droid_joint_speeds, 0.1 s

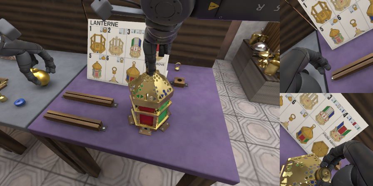R joints 139 16 -99 97 -91 78 -104, 516 21 235, 0 -1 -100, 100 9 0, 22, tips 16 28 124, 24 65 125, 7 65 125, -10 43 56, -22 41 51. L joints 140 76 -102 112 86 -79 37, 494 362 204, 0 0 -100, -100 0 0, 48, tips 15 -15 125, 24 -78 126, 6 -78 125, -10 -41 66, -22 -39 59. Torso joints 152. Base. Head 6 32. Camera 190 12 451, 71 9 -70, 11 -99 -2

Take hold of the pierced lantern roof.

[-0.08, 0.03, -0.05, 0.13, -0.11, -0.08, 0.11, 0.93, 0.000, 0.000, 0.000, 0.000, 0.000, 0.000, 0.000, 0.000, 0.000, 0.000, 0.000, 0.000, 0.000, 0.000, 0.000, 0.00, 0.00, 0.00, 0.00, 0.00, 0.00, 0.00, 0.50, 0.000, 0.000, 0.000, 0.000, 0.000, 0.000, 0.000, 0.000, 0.000, 0.000, 0.000, 0.000, 0.000, 0.000, 0.000, 0.000, 0.000, 0.000, 0.00, 0.00, 0.00]
